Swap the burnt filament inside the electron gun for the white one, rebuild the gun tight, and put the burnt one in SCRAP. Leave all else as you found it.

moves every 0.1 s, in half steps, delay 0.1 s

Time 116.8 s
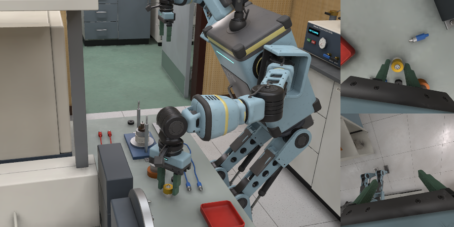C525 R497628752500600501470499595110e552586805 L507676498500600500416500555039e577617531

L499458506500502500508
L492442525500510500500
L483432548500518500500
L476424572500522500500
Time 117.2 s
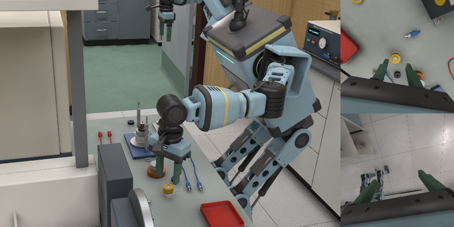C525 R497628752500600501470499595110e552586805 L506667502500600500419500559047e577614531

L470422591500526500500
L465424600500528500500
L465430604501526498500
L464436606501526498500e467464520
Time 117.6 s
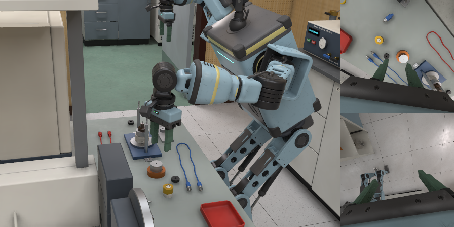C525 R497628752500600501470499595110e552586805 L499650521499600499432500573047e575608532

L462442612500528500500
L461452614500528500500
L459468617500528500500
L460490616500526500500
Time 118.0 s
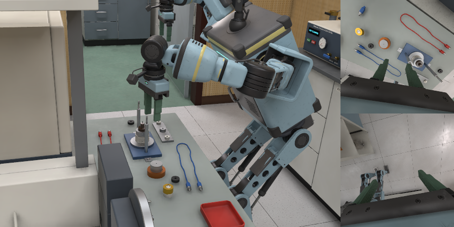C525 R497628752500600501470499595110e552586805 L491638546500600499449500586047e567601537

L464516606501524498500
L471550581503522499500e466514519
L480572553502520501500e479522508
L490568524500516500500
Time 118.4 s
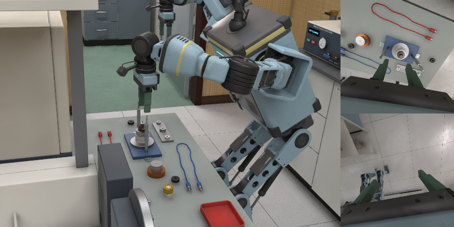C525 R497628753500600501470499595110e552586805 L484645566500600500464500593047e557601543

L497552510500512500500
L499526502
hold
hold
